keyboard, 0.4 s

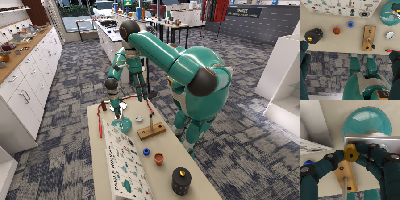R -239 625 717, -1 100 0, -22 0 97, 15, tips 0 -17 145, 12 16 146, -12 15 146. L -73 325 545, 0 100 0, -40 0 92, 126, tips 0 75 145, 12 -74 147, -12 -74 147. Base. Camera 818, -2 58 81, 100 4 0

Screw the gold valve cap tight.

R> e3 thumb 0 -35 20 index 0 29 14 middle 0 29 14
